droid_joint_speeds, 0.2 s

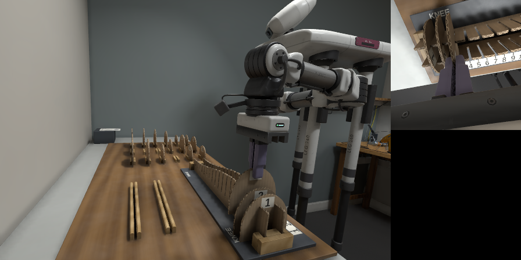R joints -95 98 86 87 83 95 7, 590 444 141, 0 1 -100, 1 -100 -1, 3. Torso joints 615. Base. Camera 842 786 286, -31 -94 -16, -95 30 5

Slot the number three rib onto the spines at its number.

[-0.01, -0.11, 0.10, 0.05, 0.10, -0.11, -0.02, 1.00, 0.000, 0.000, 0.000, 0.00]
